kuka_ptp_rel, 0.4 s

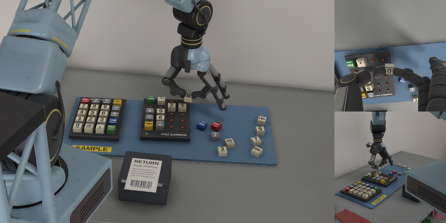R joints -12 54 -22 93 27 38 54, 777 -41 66, 0 -2 -100, 23 -97 2, 15, tips 0 -22 158, 30 107 170, 0 16 160, -30 103 172. Torso joints 581. Camera -520 -524 998, 75 32 -58, 41 -91 3

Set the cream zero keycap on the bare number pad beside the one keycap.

PTP_REL {A1 -0.03, A2 0.55, A3 1.57, A4 -0.95, A5 -1.53, A6 -0.36, A7 -3.94}
GRIP(0.1)
SET_thumb({thumb_x 0.0, thumb_y 1.0, thumb_z -0.9})
SET_index({index_x 0.0, index_y -7.0, index_z 3.5})
SET_middle({middle_x 0.0, middle_y -2.1, middle_z -0.9})
SET_ring({ring_x 0.0, ring_y -4.8, ring_z 2.6})
